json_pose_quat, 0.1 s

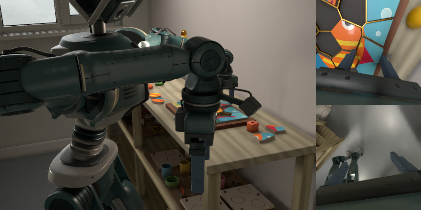R 357 -394 260, 0 0 -100, 0 -100 0, 110. L 365 606 46, -1 0 -100, 87 50 -1, 63. Base. Camera 411 -993 597, -20 92 -33, 98 20 -3
{"right": {"position": [0.357, -0.394, 0.260], "rotation": [0.000, -1.000, 0.000, 0.000], "gripper": 0.110}, "left": {"position": [0.365, 0.606, 0.046], "rotation": [0.005, -0.500, -0.866, 0.002], "gripper": 0.063}, "base": [0.000, 0.000, 0.000]}

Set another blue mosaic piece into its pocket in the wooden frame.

{"left": {"position": [0.365, 0.606, 0.040], "gripper": 0.059}}
